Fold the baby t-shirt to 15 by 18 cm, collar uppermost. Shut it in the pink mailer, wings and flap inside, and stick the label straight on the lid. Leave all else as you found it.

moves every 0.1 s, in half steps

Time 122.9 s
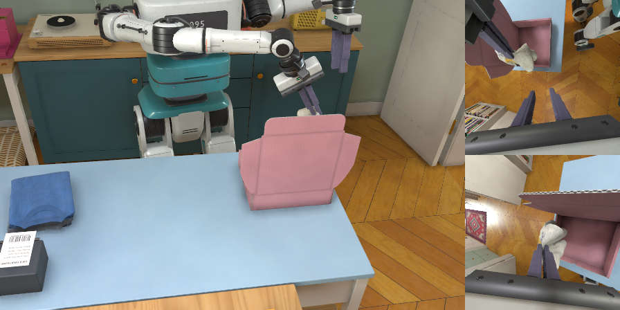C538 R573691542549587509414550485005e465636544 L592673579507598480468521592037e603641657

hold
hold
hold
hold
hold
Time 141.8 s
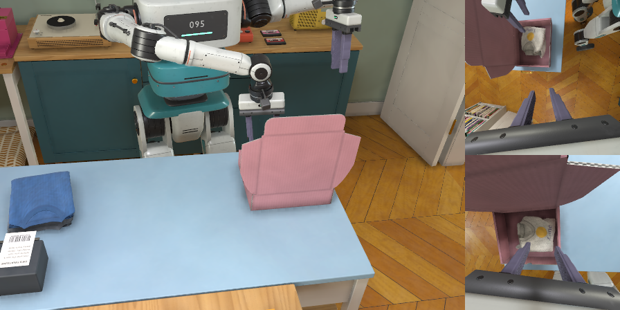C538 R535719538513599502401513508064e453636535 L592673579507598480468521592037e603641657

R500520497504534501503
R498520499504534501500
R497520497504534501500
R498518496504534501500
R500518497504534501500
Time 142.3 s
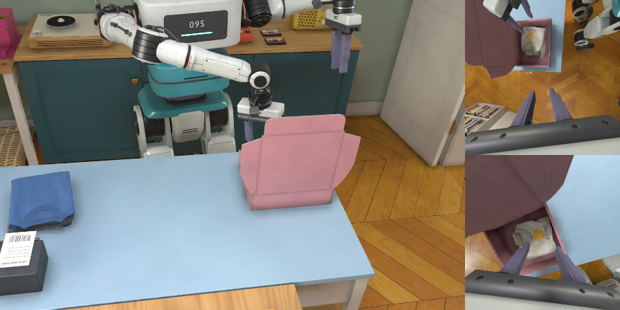C538 R535724537512599502409511540067e454638535 L592673579507598480468521592037e603641657

R500518497504534501500
R498520499504532501500
R498520499504532501500
R500518497504534501500
R498518496502534501500
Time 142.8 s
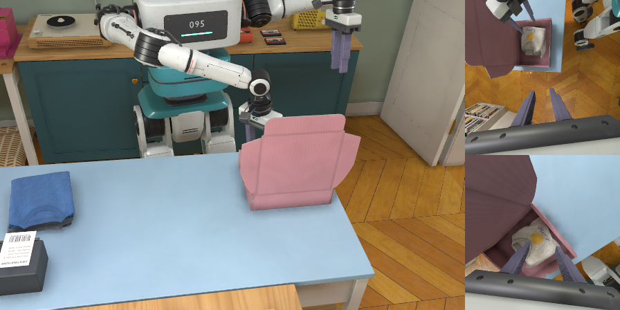C538 R535729536512599502426507567067e455640536 L592673579507598480468521592037e603641657

R497518497503534503503
R498518499504534501500
R498520499504534501500
R498520499504534501500
R500518497504534501500e505500504
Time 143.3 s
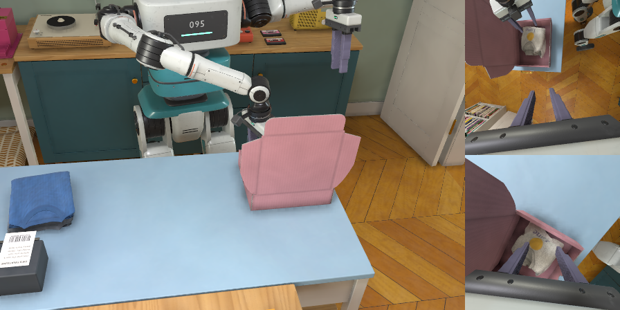C538 R534734536511599502451504587070e456642536 L592673579507598480468521592037e603641657

R498518496504534501500
R498518496503534500500
R498520499504534501500
R498520499504530501500
R498524499502518501500
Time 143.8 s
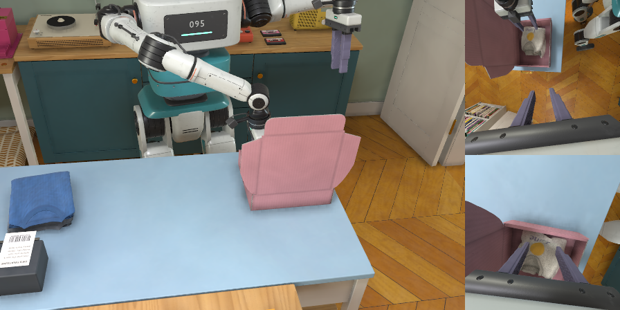C538 R534740535510599503481499598070e457644537 L592673579507598480468521592037e603641657

R498528499500506500500
R497530500
R497530500
R500530500
R500530500
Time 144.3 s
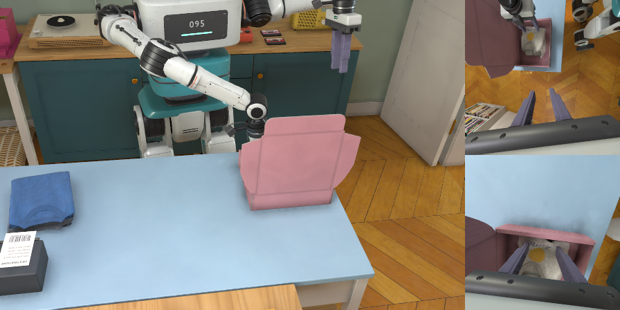C538 R533748535510599502484499599070e458649537 L592673579507598480468521592037e603641657

R498524499
R498520499
R500518500e498522499 Le500502500
R502516501e498522499
R504510501e502516501
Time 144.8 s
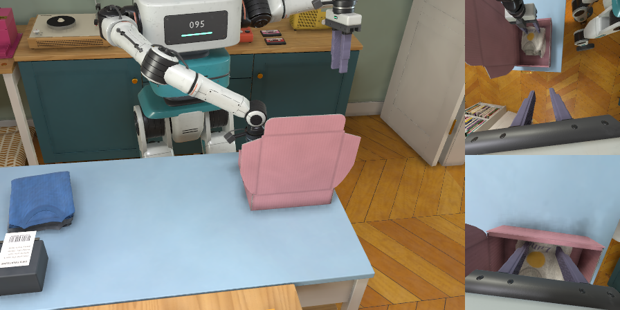C538 R533753535510599502484499599070e459654537 L592673579507598480467521592037e603641657

R508504499
R510502501
R511502502
R510502504
R510502504
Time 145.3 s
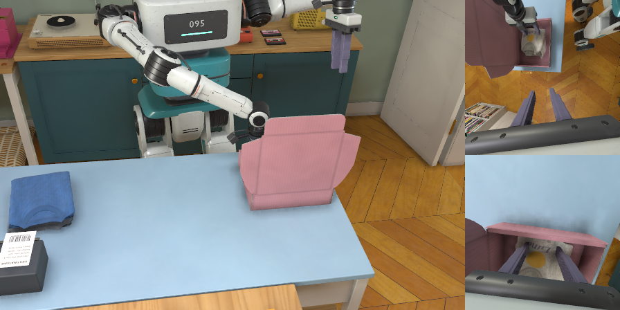C538 R536754535510599502484499599070e461655538 L592673579507598480468521592037e603641657

R511502502
R511502502
R511502502
R509500502
R507488501
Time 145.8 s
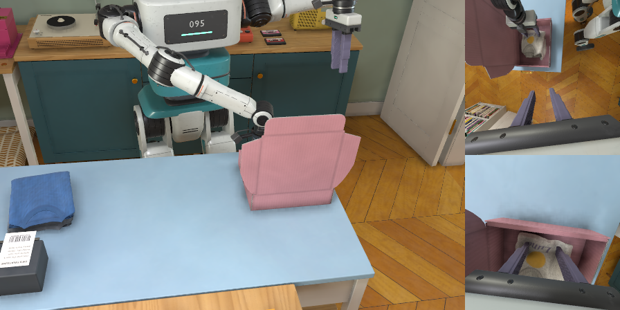C538 R538754536510599502484499599070e463657540 L592673579507598480468521592037e603641657

R503476500
R501472498
R501472498
R500482500
R500494500
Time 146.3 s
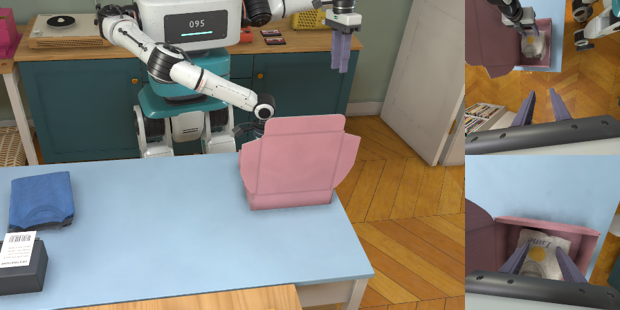C538 R539748536510599502484499599070e462653539 L592673579507598480468521592037e603641657

hold
hold
hold
R497480500
R496462499
R496454499
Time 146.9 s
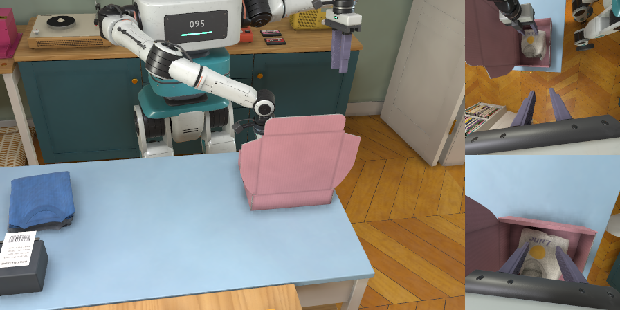C538 R538743536510599502484500599070e461650539 L592673579507598480468521592037e603641657

R496454499
R496454499
R496458499
R497474500
hold
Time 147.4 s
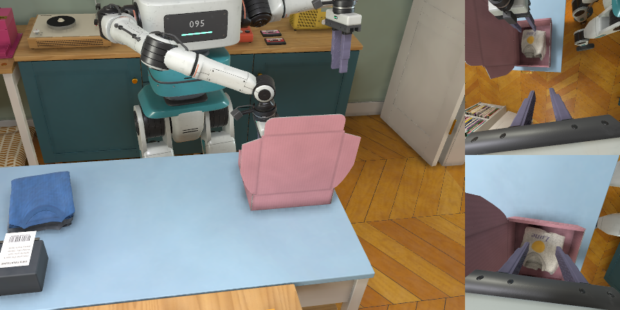C538 R537733535510599502484500599070e459643537 L592673579507598480468521592037e603641657

hold
hold
R515504510501500490515
R528508519503500481529
R533510523504500477500
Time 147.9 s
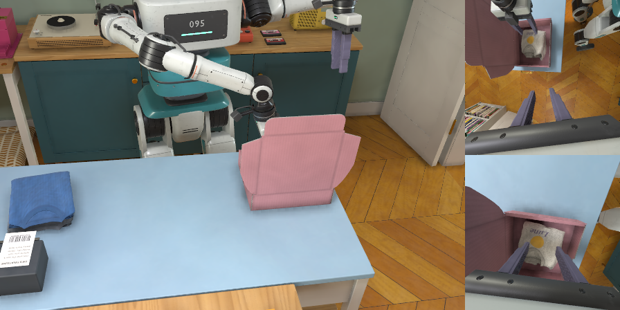C538 R541734538519598503484500599070e457644536 L592673579507598480468521592037e603641657

R534508522504500477540
R534508522504500477540
R534508522504500477540
R534508522504500477500
R531510519503500479500
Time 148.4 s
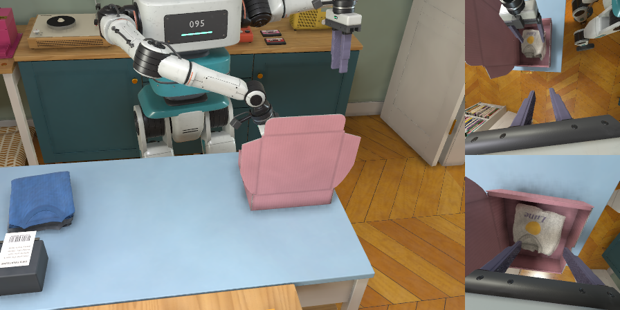C538 R551736544540592507484500599110e454647534 L592673579507598480468521592037e603641657

R523520513501500487500
R516530506
R513534503
R511534502
R510534504
